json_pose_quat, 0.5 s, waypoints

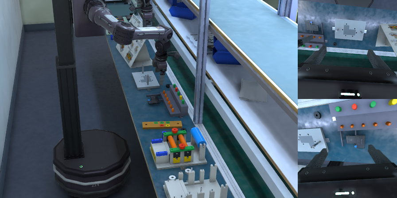R 397 -301 155, -4 20 -98, -1 -98 -20, 110. L 372 -56 339, 0 0 -100, 0 100 0, 110. Base. Camera -98 -2500 1238, 17 86 -48, 98 -20 0
{"right": {"position": [0.397, -0.301, 0.155], "rotation": [0.099, -0.995, 0.002, 0.022], "gripper": 0.110}, "left": {"position": [0.372, -0.056, 0.339], "rotation": [0.001, 0.000, -1.000, -0.002], "gripper": 0.110}, "base": [0.000, 0.000, 0.000]}

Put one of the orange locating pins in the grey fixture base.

{"right": {"position": [0.414, -0.284, 0.155], "rotation": [0.025, -0.997, -0.068, 0.007]}, "left": {"position": [0.372, -0.057, 0.339], "rotation": [0.001, 0.000, -1.000, -0.001]}}
